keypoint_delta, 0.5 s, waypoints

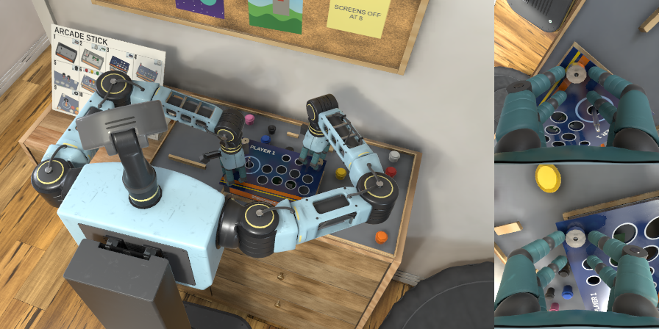R 186 1138 858, 0 100 0, -54 0 -84, 28, tips 19 -22 131, 19 22 131, -19 22 131, -19 -22 131. L -58 1138 800, 0 100 0, -31 0 95, 28, tips 19 22 131, 19 -22 131, -19 -22 131, -19 22 131. Base. Camera 1227, -1 81 59, 100 1 0

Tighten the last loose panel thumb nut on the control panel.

R497501489470500499529500502t500501500i500493500m500493500r500507500 L493500510493499470508499531t500493500i500503499m500507500r500492500 B500500500
